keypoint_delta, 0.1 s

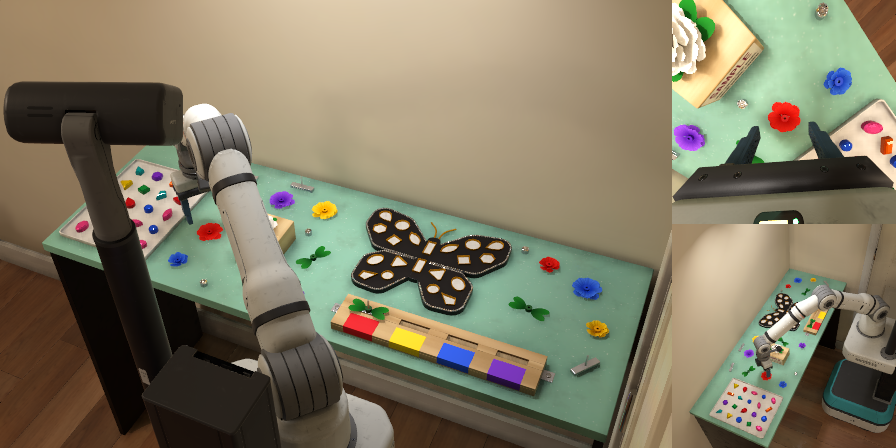R -360 1202 1421, 1 100 0, -91 1 -42, 69. Base. Camera 1267, -4 66 75, 100 5 0

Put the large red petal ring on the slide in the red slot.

R499521500500501502500501503 B500500500
